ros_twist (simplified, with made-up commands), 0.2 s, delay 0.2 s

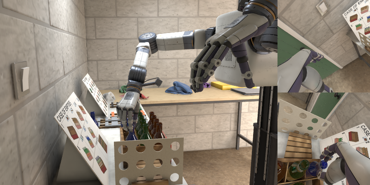R 497 -21 155, -1 4 -100, 50 87 3, 31, tips 15 24 124, 24 70 126, 6 69 125, -10 41 62, -21 40 56. L 349 430 389, 0 0 -100, -100 0 0, 96, tips 15 12 123, 21 -106 124, 4 -106 125, -13 -107 122, -28 -104 102. Base. Camera 581 895 467, -12 -97 -19, -99 13 -2

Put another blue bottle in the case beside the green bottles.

right_twist: {linear: {x: 0.092, y: -0.146, z: 0.093}, angular: {x: -0.02, y: -0.02, z: -0.47}}
right_gripper: {position: 0.031}
right_thumb: {thumb_x: 0.000, thumb_y: 0.000, thumb_z: 0.000}
right_index: {index_x: 0.000, index_y: 0.000, index_z: 0.000}
right_middle: {middle_x: 0.000, middle_y: 0.000, middle_z: 0.000}
right_ring: {ring_x: 0.000, ring_y: 0.001, ring_z: 0.005}
right_little: {little_x: 0.000, little_y: 0.000, little_z: 0.000}
left_twist: {linear: {x: 0.000, y: 0.000, z: 0.000}, angular: {x: 0.00, y: 0.00, z: 0.00}}
left_gripper: {position: 0.096}
left_thumb: {thumb_x: 0.000, thumb_y: 0.000, thumb_z: 0.000}
left_index: {index_x: 0.000, index_y: 0.000, index_z: 0.000}
left_middle: {middle_x: 0.000, middle_y: 0.000, middle_z: 0.000}
left_ring: {ring_x: 0.000, ring_y: 0.000, ring_z: 0.000}
left_little: {little_x: 0.000, little_y: 0.000, little_z: 0.000}
cmd_vel: {linear: {x: 0.000, y: 0.000}, angular: {z: 0.00}}
